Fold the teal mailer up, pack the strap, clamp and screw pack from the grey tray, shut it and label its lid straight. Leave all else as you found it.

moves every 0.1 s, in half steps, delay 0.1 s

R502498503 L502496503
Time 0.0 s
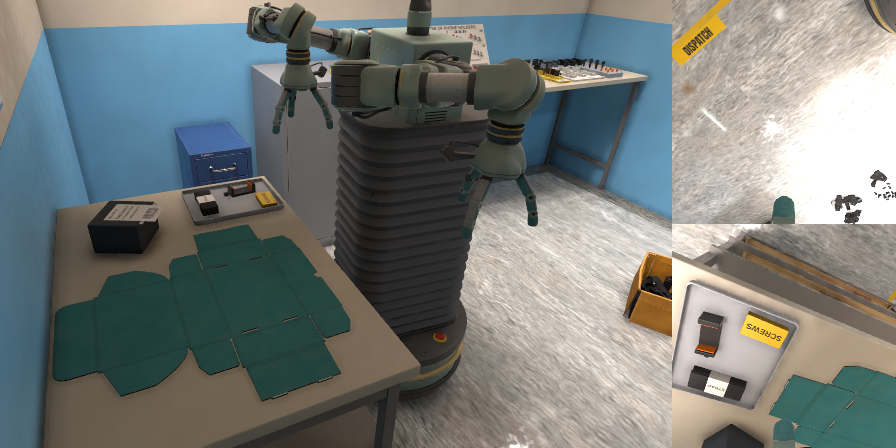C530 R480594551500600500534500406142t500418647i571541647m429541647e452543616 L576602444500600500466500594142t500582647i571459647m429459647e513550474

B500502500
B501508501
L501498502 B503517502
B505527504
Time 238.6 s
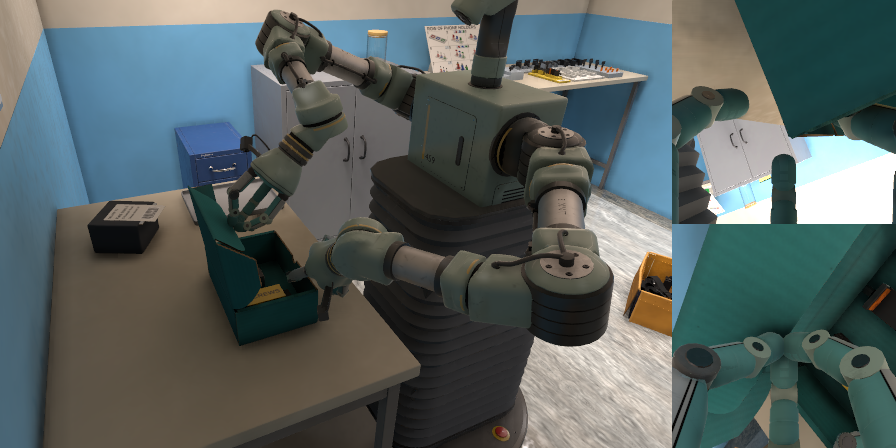C530 R461603432438573470565569532000t500492645i506504646m494503646e476537513 L495633437468567567410500457050t500532646i529483647m471483647e571581359

R501500504501500496500t500507497i490494494m509495494 Lt500498500
R499500502t500503501i497499500m502499501
Lt500498500
Rt500502500i498498499m502499499 Lt500498499
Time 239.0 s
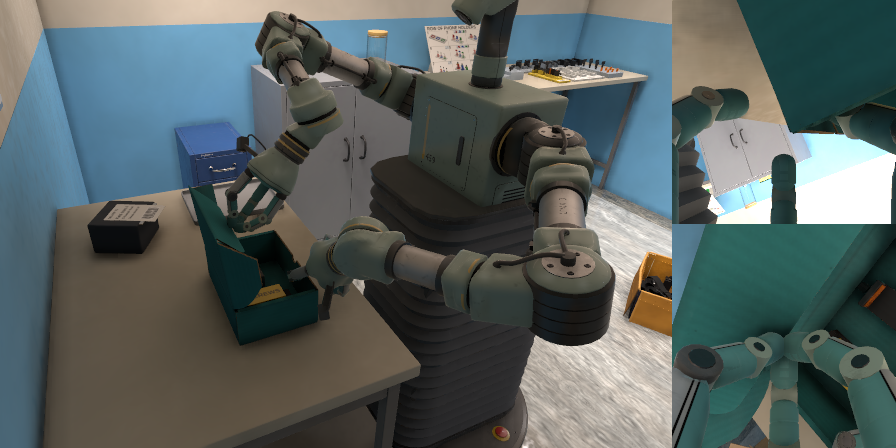C530 R460603432442576471568565534000t500493646i506504647m494504646e475537514 L495633438468567567410500457051t500533647i529483647m471483647e571581359

Rt500511494i484490490m515491490 Lt500499499
R501498504t500517489i477486483m522486483
R516484510504500493500t500509493i485491488m514491489
R534462520509500484500t500491499i504502497m495502497
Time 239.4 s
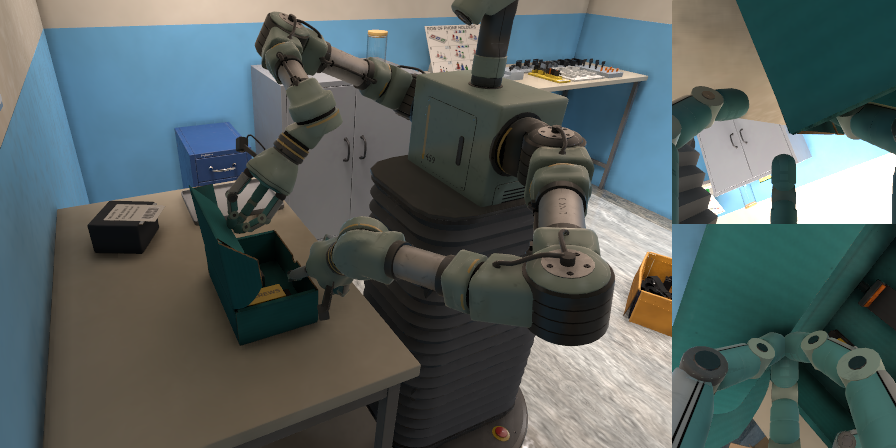C530 R460603432442576471568565534000t500494646i505504647m494504647e475538514 L495633438468567567410500457051t500533646i529483647m471483647e571581359

R543438524513502475500t500479500i521512500m479512500
R543422524514502471500t500475501i523514501m477514501 L501496502t500499500
R533418517515500469500t500477501 L503484488
R519418513514500471500t500486501 L506468469
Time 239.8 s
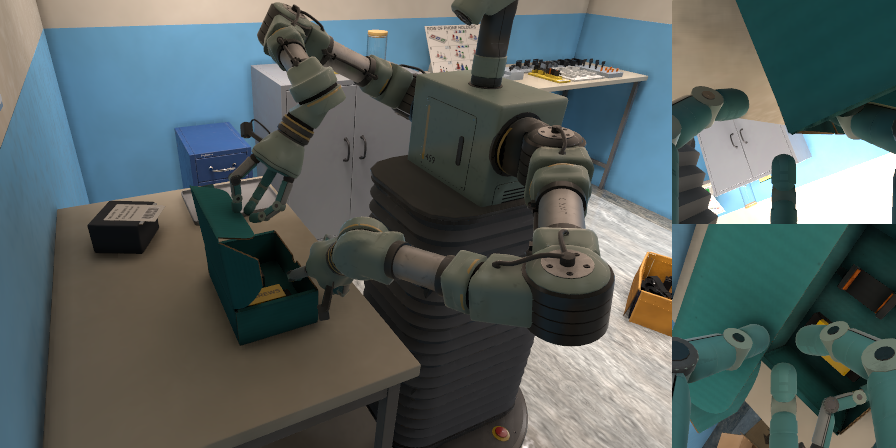C530 R466596435451584476575555537031t500476646i520511646m480512646e477532516 L495633438468567567410500457051t500533646i529483647m471483647e571581359

R501416527507504473500t500496500 L507446442501496496500
R483410549500510475500t500501500 L507428421502490492500t500501500e545462485
R459424576488524468500t500503500e494482544 L498418406503478480500e539452488
R437446597479538455500e465518607 L487414401506466471500e527446493
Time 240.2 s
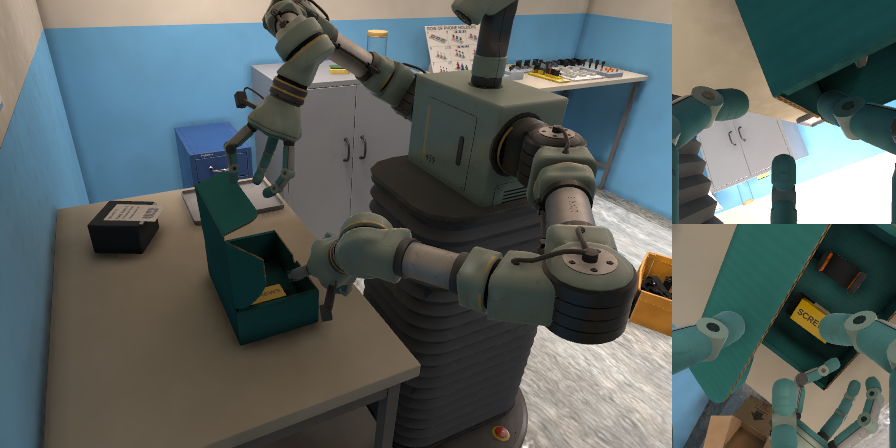C530 R468583439464592482584540538053t500464646i529517647m471517646e479526520 L496626430468567567411502455050t500533646i529483647m471483647e576578357

R419478609472548443500 L477418401506456462500
R408500610469554438500 L467420398507450458500
R405518605470554436500 L461424398508450456500
R405532599472556436500 L459426398508450456500
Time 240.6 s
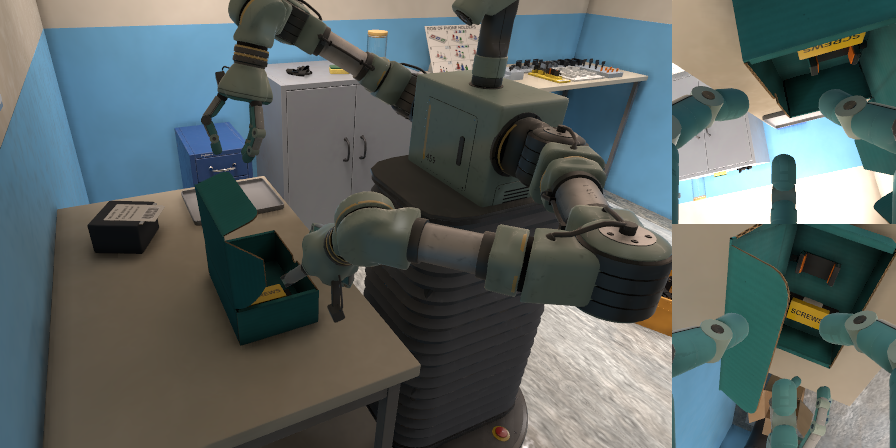C530 R457577454486596475598517513051t500466646i529517647m471517646e473531538 L493613413467571562424519438051t500534647i529483647m471483647e580569356

R407548585471556438500 L453428398508450456500
R408566566471556438500 L445434404508450456500
R417588538472552441500 L427460424507450458500
R431606510474550443500 L409488453506454462500
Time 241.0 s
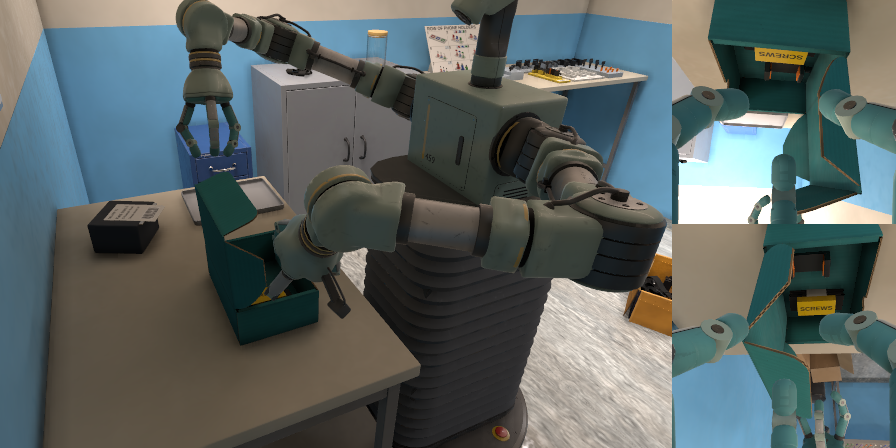C530 R442584468510591460596481481051t500466646i529517647m471517646e467546553 L485602396468576556452538421051t500534647i529483647m471483647e575560358

R455614482480536459500 L409526492503466472500
R481610464 L419550526
R499578465496508493500 L449548536500492494500
L476528527
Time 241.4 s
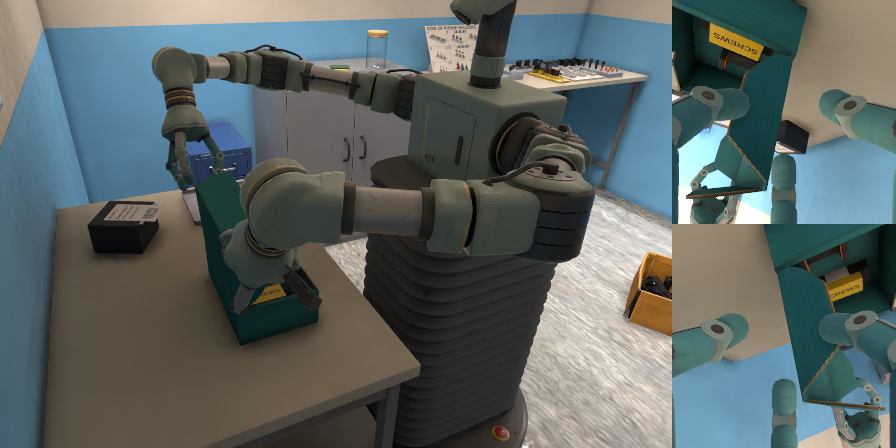C530 R432601467522581446581454465051t500466646i529517647m471517646e463563554 L471603391471580552477547415051t500534647i529483647m471483647e559558365

R506510491 L495508511
hold
hold
hold
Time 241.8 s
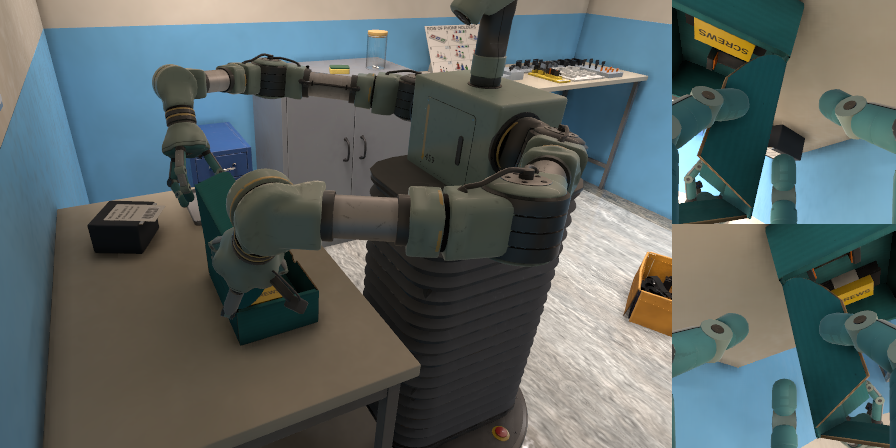C530 R433607464522581445581453464051t500466646i529517647m471517646e463566553 L468607394471581552478547414051t500534647i529483647m471483647e556560366

hold
hold
R504498501 L504496501
hold
R504498501 L502496501
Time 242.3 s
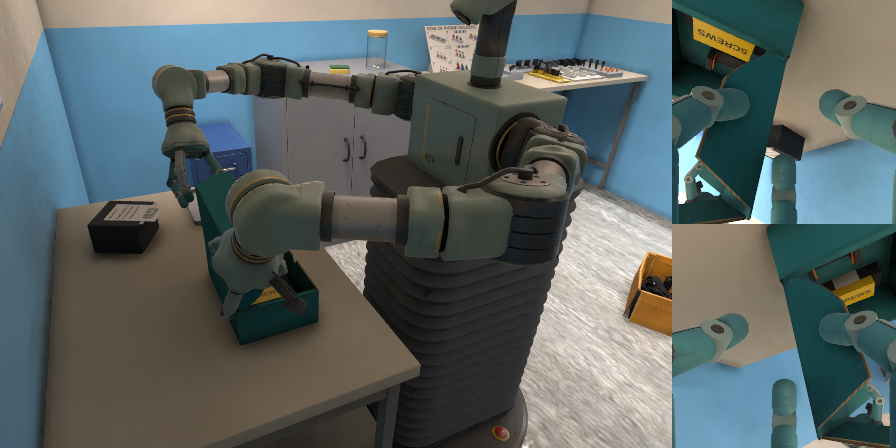C530 R433607464522581445581453464051t500466646i529517647m471517646e463566552 L467607394471581552478547414051t500534647i529483647m471483647e555560366

L502498501
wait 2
R504498485505498491500 L493496512505500491500
R508500469507498483500 L485496525509500484500
R518498457507498483500 L479496540
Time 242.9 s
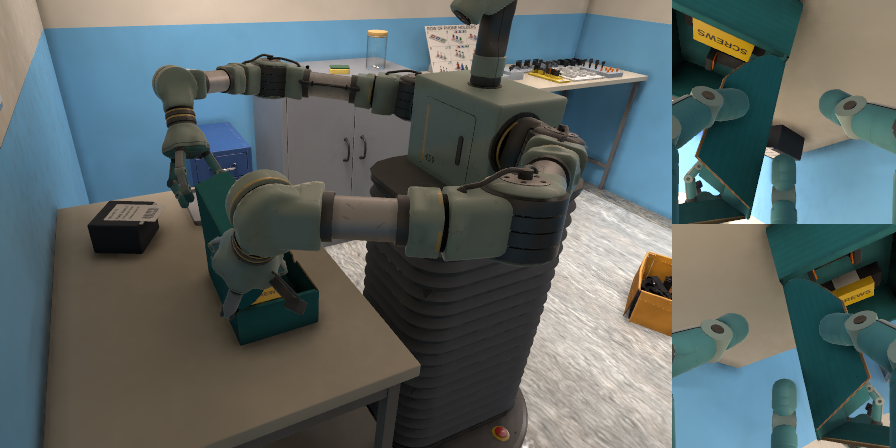C530 R433607464523581446581453464051t500466646i529517647m471517646e463566552 L467607394472581552479547415051t500534647i529483647m471483647e555560366

R524500457 L482500545505500491500
R529498462 L488498546i500499500
R529496469499500502500 L492496544499500502500
R531498484494500515500 L507498535492500514500
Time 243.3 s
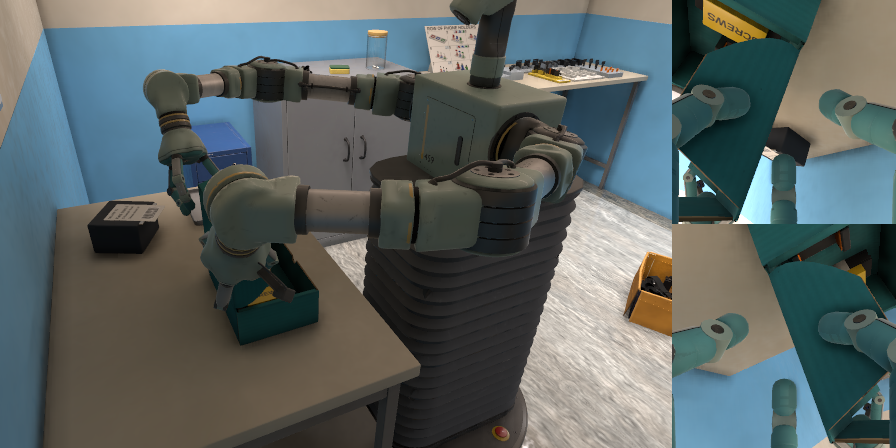C530 R435607457529580448577448463051t500466646i529516647m471517646e462566543 L464608399477581555482552416051t500534647i530484647m471483647e549560370

R535502499486500527500 L521502529486500529500i499497500
R540504515481500540500i499503500 L535504524479498540500i499496500
R544506520477500546500 L541504524477498546500e587504453
R548510523473500553500 L547508525473498553500e591508456
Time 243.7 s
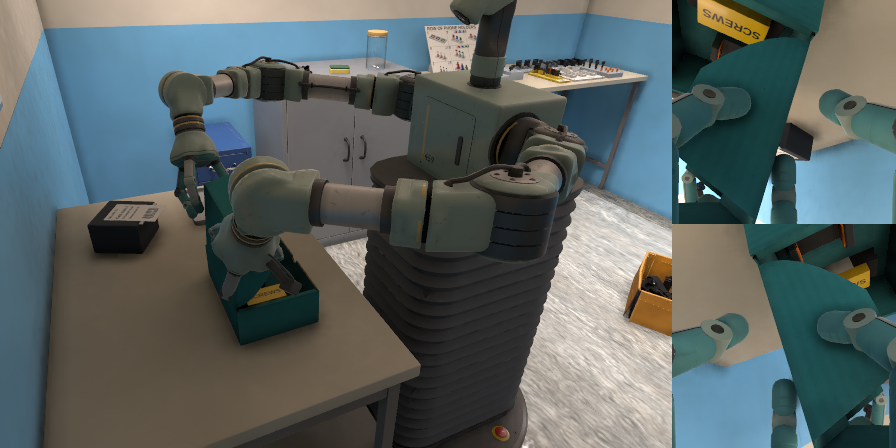C530 R440608455522581446582454465051t500466646i530515646m471517646e463567550 L465608404471581551477546414051t500534647i530485646m471483647e555560366

R551518524470500558500i500504501 L551516526472500559500i500496501e594512459
R553522525470500558500 L551522526472500559500i500496501e586518465
R552522522471500554500 L549524528474502557500e573516474
R549526519474500551500 L545526527476502551500
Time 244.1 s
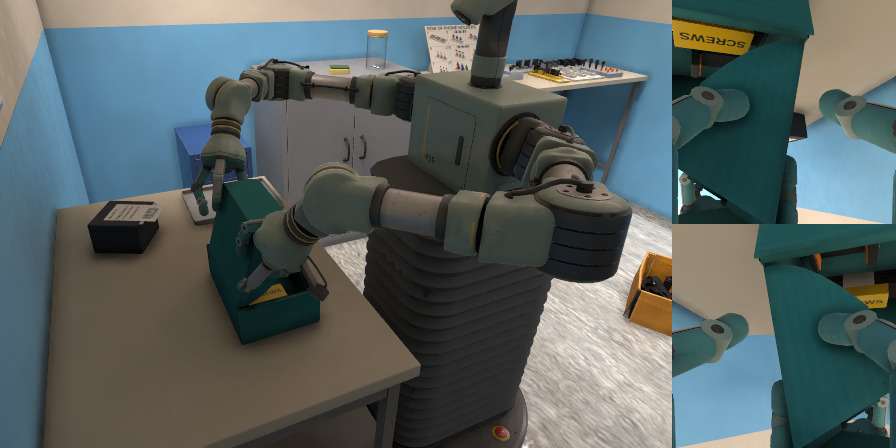C530 R447610459495574433593479470052t500466646i529517646m470517646e465572567 L472610408443574536467520408052t500534647i529483646m470483647e571561359

R543530518474498549500 L541530525478502550500
R537530516475498547500 L537530524479502546500e544586483
R531526515478498542500m502500500 L530526520480502542500
R524522511482500535500 L523522514484500535500m502499499e531592494
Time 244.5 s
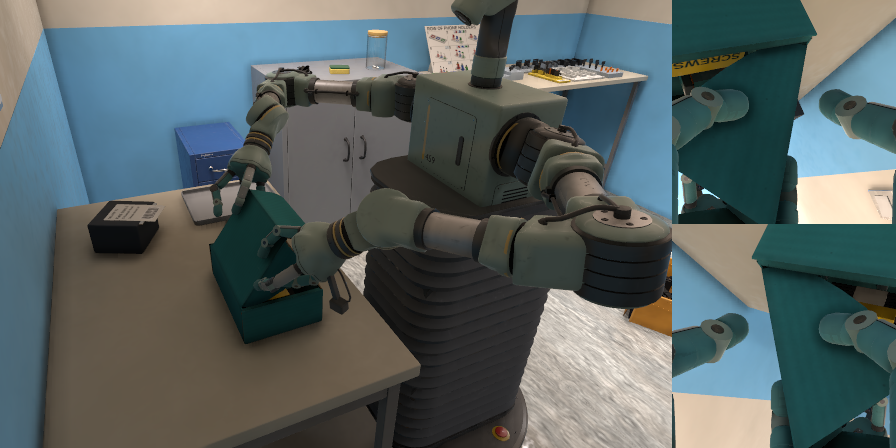C530 R453614461478561424596500472052t500466646i529517647m470517646e469580577 L478614411426561529464500407052t500534647i529483647m469483647e581568356

R521518508484500529500 L516520510486500529500e525588499
R517518507487500525500m502501501e519572513 L514520508489498526500i500498500e528604505
R511512505491500518500e518562509 L509512505490498520500m502498500e523588506
L506508500e515560506
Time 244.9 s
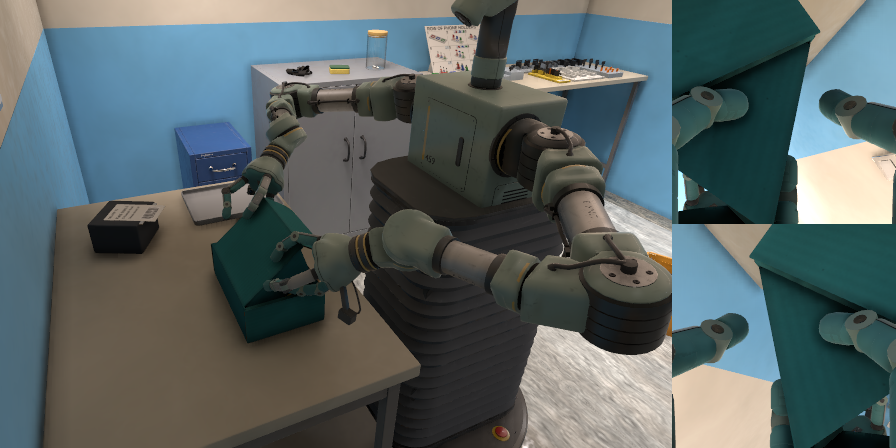C530 R457618463467546418594517472051t500466646i529517647m471516647e472590582 L481618414415547525464483408051t500534647i529483647m471484646e586583355

L502504499
hold
Ri501503500m502502499 Li502498501m502497500
Li503498501
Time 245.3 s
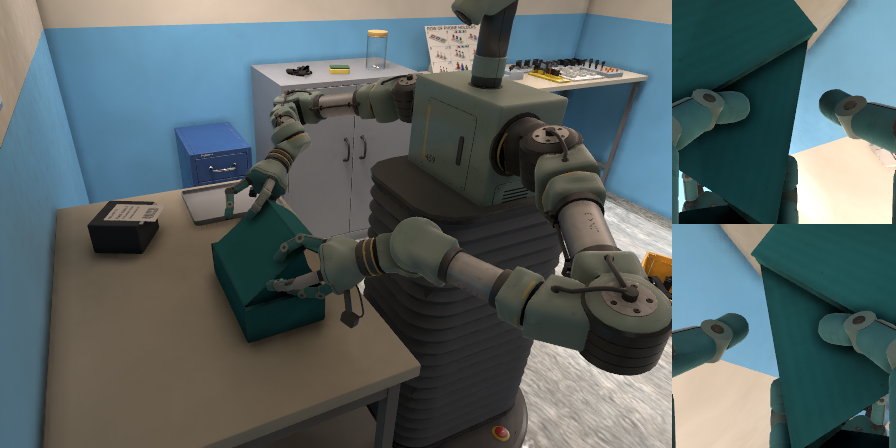C530 R458619463465543417594521471051t500466646i529517647m470516647e474595583 L482619414413543523466479408051t500534647i527483647m470484647e588590356

R498498506t500494500i507506500m496505499
R496488524t500489500i513510500m490509499 Lm503497500
R497468541500502500500i515511500m489510499 Li504499501
R506432547505504497500i513510500m492506500
R521402539515508490500i505503499m498500500e490410514 Lm503497500
